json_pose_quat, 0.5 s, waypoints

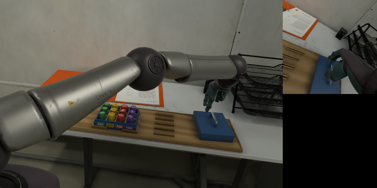R 588 -552 113, 1 12 -99, 96 -29 -2, 29, tips 15 25 124, 24 69 126, 6 69 126, -10 40 66, -22 39 60. Base. Camera -205 -222 538, 90 -7 -44, -4 -100 8
{"arm": {"position": [0.588, -0.552, 0.113], "rotation": [0.043, -0.803, -0.593, -0.041], "gripper": 0.029, "thumb": [0.015, 0.025, 0.124], "index": [0.024, 0.069, 0.126], "middle": [0.006, 0.069, 0.126], "ring": [-0.010, 0.040, 0.066], "little": [-0.022, 0.039, 0.060]}, "base": [0.000, 0.000, 0.000]}

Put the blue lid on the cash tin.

{"arm": {"position": [0.586, -0.566, 0.107], "rotation": [0.042, -0.814, -0.577, -0.042], "thumb": [0.015, 0.024, 0.124], "middle": [0.006, 0.069, 0.125], "ring": [-0.010, 0.040, 0.065], "little": [-0.021, 0.039, 0.060]}}
